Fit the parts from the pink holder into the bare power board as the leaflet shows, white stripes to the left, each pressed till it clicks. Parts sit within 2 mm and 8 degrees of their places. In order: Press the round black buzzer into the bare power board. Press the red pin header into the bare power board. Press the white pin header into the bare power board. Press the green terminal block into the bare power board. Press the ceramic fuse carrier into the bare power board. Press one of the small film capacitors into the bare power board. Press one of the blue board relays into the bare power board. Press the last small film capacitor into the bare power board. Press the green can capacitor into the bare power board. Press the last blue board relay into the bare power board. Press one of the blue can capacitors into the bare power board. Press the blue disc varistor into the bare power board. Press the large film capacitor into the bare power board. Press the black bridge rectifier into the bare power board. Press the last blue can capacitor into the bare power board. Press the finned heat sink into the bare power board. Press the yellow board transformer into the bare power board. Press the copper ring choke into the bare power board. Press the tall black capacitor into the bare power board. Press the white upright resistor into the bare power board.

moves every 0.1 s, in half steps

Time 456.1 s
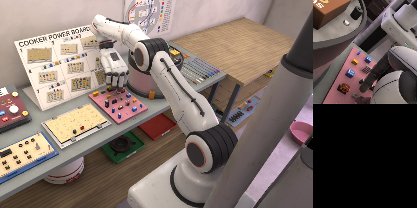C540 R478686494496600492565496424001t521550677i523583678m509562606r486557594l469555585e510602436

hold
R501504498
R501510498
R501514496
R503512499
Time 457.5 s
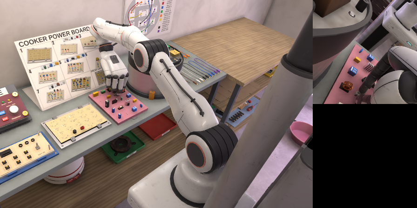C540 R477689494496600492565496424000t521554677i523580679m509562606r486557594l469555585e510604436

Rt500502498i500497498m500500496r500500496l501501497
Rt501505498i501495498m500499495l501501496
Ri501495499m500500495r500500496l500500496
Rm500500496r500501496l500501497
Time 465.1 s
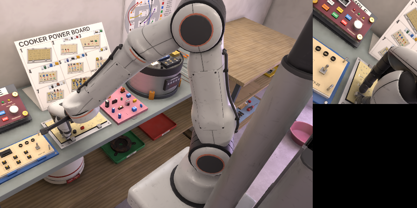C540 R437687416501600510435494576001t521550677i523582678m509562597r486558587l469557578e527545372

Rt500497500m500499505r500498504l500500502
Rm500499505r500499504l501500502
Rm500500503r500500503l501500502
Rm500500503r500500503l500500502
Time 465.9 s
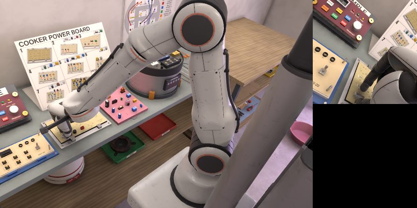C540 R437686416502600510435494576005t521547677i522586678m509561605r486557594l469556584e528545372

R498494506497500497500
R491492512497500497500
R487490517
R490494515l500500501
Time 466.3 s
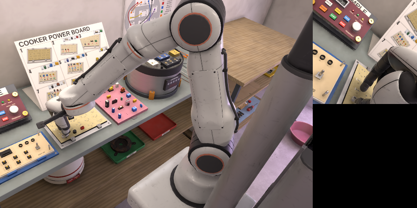C540 R435684419504600508435496576005t521547677i522586678m509561605r486557594l470556584e527545373

R491498512
R496502505
R499506502
R502508501
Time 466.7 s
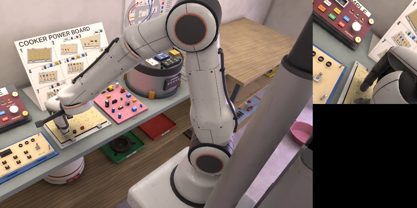C540 R434685420504600508435496576005t521547677i522586678m509561605r486557594l469556585e525546374

R502508501
R504510500
R504512501
hold
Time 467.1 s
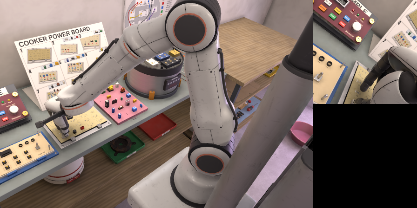C540 R434686420504600508435496576005t521547677i522586678m509561605r486557594l469556585e525546374

Rt501500500
hold
hold
R504504501
R504498501
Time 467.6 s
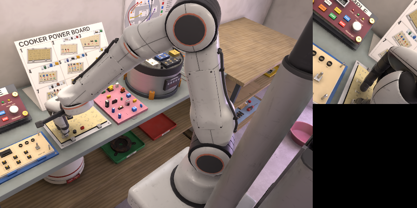C540 R434686420504600507435497576005t521548676i522586678m509561605r486557594l469556585e525546374

R502492501
R502486501
R504480506
R509476516i500499500
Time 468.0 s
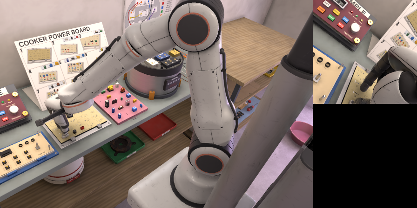C540 R434683420504600508435496576005t522547677i522586678m509561605r486557594l469556585e527546374

R515478535503500497500
R521482557506500496500
R529490577507502494500
R535496590507502492500
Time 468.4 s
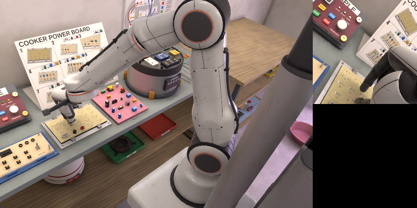C540 R438680433507599511435496576005t522547677i522585678m509561605r486557594l469556585e529545376

R537500595507500492500
R537498599510500491500
R536496597512500492500
R538498598512502492500
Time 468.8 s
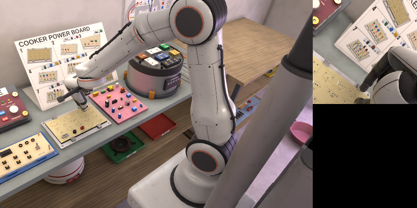C540 R446680454513598517435496576005t522547677i522585678m509561605r486557594l469556585e528547382

R538498598509502493500
R538498598509500493500
R536498597511500493500
R535498594512502492500
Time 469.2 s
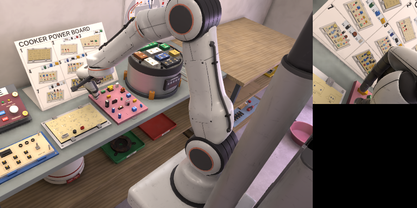C540 R455680476519596522435495576005t522547677i522585678m509561605r486557594l469556585e527549390

R530498584509502493500
R525498569508500495500
R517506547508500496500
R508516524
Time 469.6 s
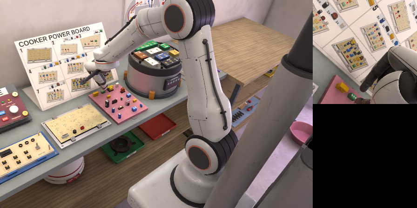C540 R460681492524593527435495576005t522547677i522585678m509561605r486557594l469556585e525552397

R503520510
R501516503
R501508498
hold
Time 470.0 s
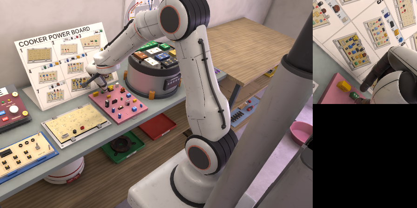C540 R461685493524593528435494576005t522547677i522585678m509561605r486557594l469556585e523554399

hold
hold
R503502499
R503506499500498500500
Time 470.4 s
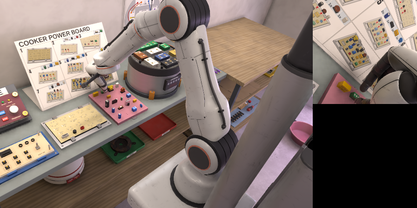C540 R461685493524593528435494576005t522547677i522585678m509561605r486557594l469556585e523554399

R501510498
R500512500
R500512500
R503508499
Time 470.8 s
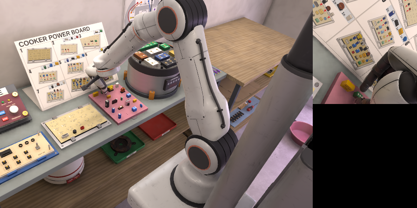C540 R460688493524593528434494575005t522547677i522585678m509561605r486557594l469556585e522555401

hold
hold
hold
Rt499503500i500496500
Rt500505500i501494500
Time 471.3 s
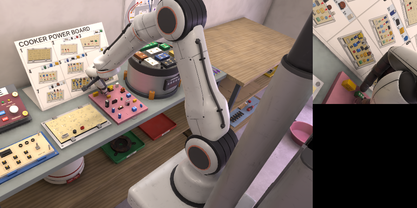C540 R461689493524593528434494575004t522548677i522584679m509561605r486557594l469556585e522555401

Rt500505500i501494500
Rt500505500i501494500
Rt500502499i500496498
Rt501508497i502490496m500500497r500501497l501500497
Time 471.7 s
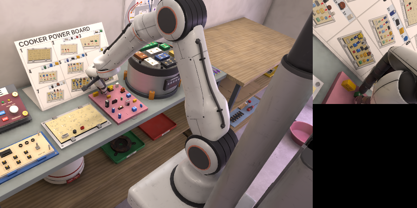C540 R460688493524593528434494575000t521551677i523580679m509561605r486557594l469556585e522555401

Rt501514495i502485494m500499495r500500496l501501496
Rt502517494i503485494r500500496
Rm500500495r500500496l501501496
Rm500500495r500500496
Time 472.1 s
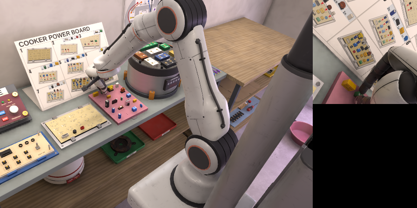C540 R461689493524593528434494575000t522552676i524578678m509561600r486557589l470557580e522555401

Rt501515495i502485495m500500496r500501496l501501497
Rm500500496r500501496l500501497
Rm500500496r500501496l500501497
Rm500500496r500501496l500501497
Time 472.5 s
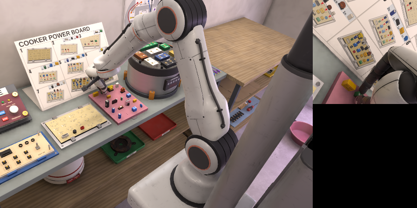C540 R461689493524593528434494575000t521552676i523578678m509561594r486558584l470558576e522555401

R500488500t502515495m500501496r500501497l500501497
R500476500
R503460499m500502498r499502498
R504448495
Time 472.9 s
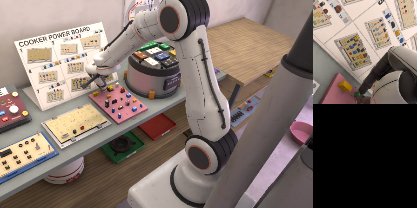C540 R460684493524593528434494575000t522552676i523578678m509563590r486559580l469559573e524553399

R504454484
R504468467499500497500
R506486445497502497500
R507494426
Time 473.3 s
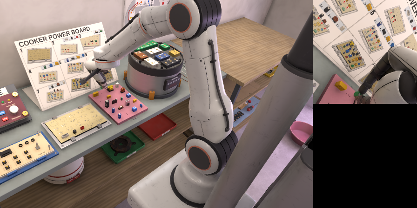C540 R461677486524593528435495575000t522552676i523578678m509564590r486560580l469559573e528549392

R508500409496500499500
R509500401497500497500
R510502399495502496500
R508502398
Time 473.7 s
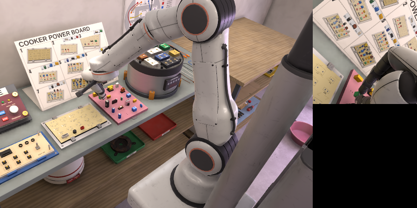C540 R463676466525593526435496576000t522552676i523578678m509564590r486560580l469559573e533545382

R508506405495500496500
R508514415495500496500
R507526436
R506536455496502499500
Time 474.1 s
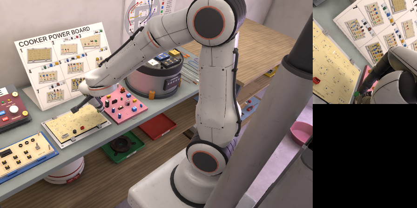C540 R464679447527593525435498576000t522552676i523578678m509564590r486560580l469559573e536543376

R502532477
R503524493
R503510499
R503502499498500499500
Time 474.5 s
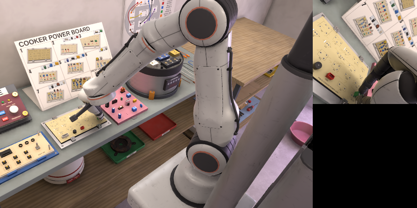C540 R464685444527593524435500576000t522552676i523578678m509564590r486560580l469559573e532544377

hold
hold
R502500501
R501502503500498500500
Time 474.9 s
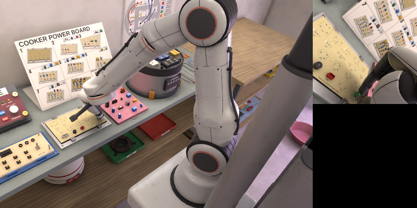C540 R464685444528593523435500576000t522552676i523578678m509564590r486560580l469559573e532544377

R501504503
R502504501
R503504499
R503504499
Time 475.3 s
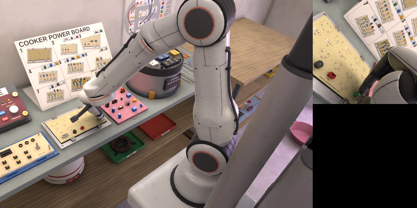C540 R464686445528593523435500576000t522552676i523578678m509564590r486560580l469559573e531545378

hold
R502502501
hold
hold
hold
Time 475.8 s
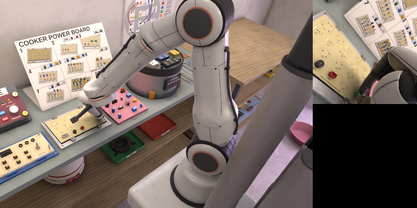C540 R464687445528593523435500576000t522552676i523578678m509564590r486560580l469559573e531545378

R501502498
R501506498
R502508501
R502512501499500502500
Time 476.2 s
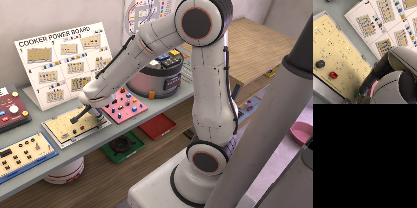C540 R464687445527593523435500576000t521552676i523578678m509564590r486560580l469559573e530545378

R502514501
R504516500
R504516500
R504514501
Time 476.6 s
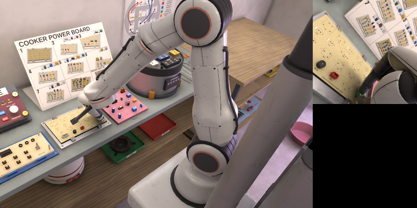C540 R464688444527593523435499576000t520552676i523578678m509564590r486560580l469559573e530545379

R504506501
R504500501
R504500501
hold
hold
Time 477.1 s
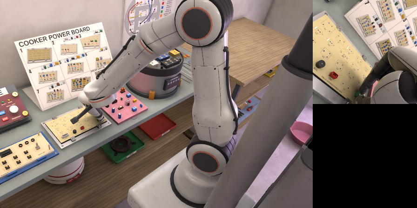C540 R464687445527593523435500576000t520552676i523578678m509564590r486560580l469559573e530545378

R503498499t502512497i502488496m500501499r500501499l500500499
R504496500t501509498i501491497
R504494501t501506499i501493498
R502494501t501504499i501495498
R502492501t500502499i500498499
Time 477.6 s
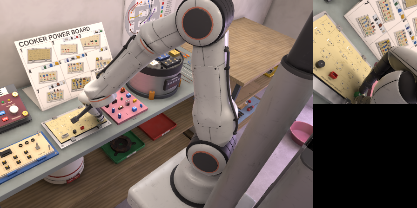C540 R464687444527593523435500576000t521552676i523579678m509565589r486561579l468559572e531545378

R502490501t500500499i500501500
R502486501t500499500
R504480501t500497500i500503500
R509468505t500498501i499504500m500498506r500499502l500500504
